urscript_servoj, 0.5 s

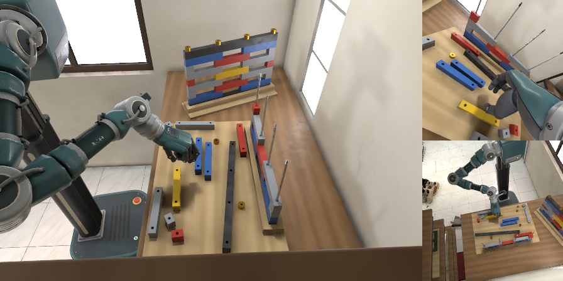R joints 9 69 -36 134 23 -69 67, 409 -234 135, 0 1 -100, 99 -11 0, 33, tips 15 23 124, 24 71 125, 6 71 126, -10 40 66, -21 39 60. Torso joints 769. Base. Camera 417 -797 743, 11 71 -70, 99 -17 -2
servoj([0.1547, 1.2116, -0.6335, 2.3332, 0.4021, -1.1990, 1.1697])
rq_move(168)
set_thumb([0.015, 0.023, 0.124])
set_index([0.024, 0.071, 0.125])
set_middle([0.006, 0.071, 0.126])
set_ring([-0.010, 0.040, 0.066])
set_little([-0.021, 0.039, 0.060])
set_torso([0.769])
set_base([0.000, 0.000, 0.0000])

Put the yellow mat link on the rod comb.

servoj([-0.0220, 1.2350, -0.6709, 2.2501, 0.2135, -1.0208, 1.2589])
rq_move(169)
set_thumb([0.015, 0.022, 0.124])
set_ring([-0.010, 0.040, 0.065])
set_little([-0.021, 0.039, 0.059])
set_base([0.000, 0.000, 0.0001])
